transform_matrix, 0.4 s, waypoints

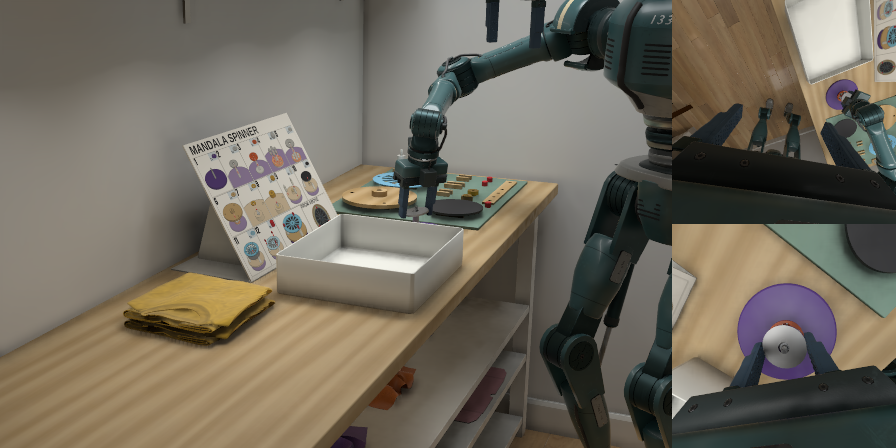R 477 -279 66, -2 -18 -98, -99 13 -1, 55. L 504 52 479, 0 0 -100, 0 -100 0, 110. Base. Camera 1766 1500 668, -50 -82 -28, -86 52 0
right matrix: -0.126 -0.992 -0.015 0.477 -0.975 0.127 -0.180 -0.279 0.181 -0.008 -0.984 0.066; gripper: 0.055
left matrix: 1.000 -0.001 0.004 0.504 -0.001 -1.000 -0.002 0.052 0.004 0.002 -1.000 0.479; gripper: 0.110
base: 0.000 0.000 0.000

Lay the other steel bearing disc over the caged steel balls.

right matrix: -0.124 -0.992 -0.019 0.476 -0.976 0.125 -0.180 -0.280 0.180 -0.004 -0.984 0.042; gripper: 0.046
left matrix: 1.000 0.000 0.001 0.506 0.000 -1.000 0.000 0.051 0.001 0.000 -1.000 0.478
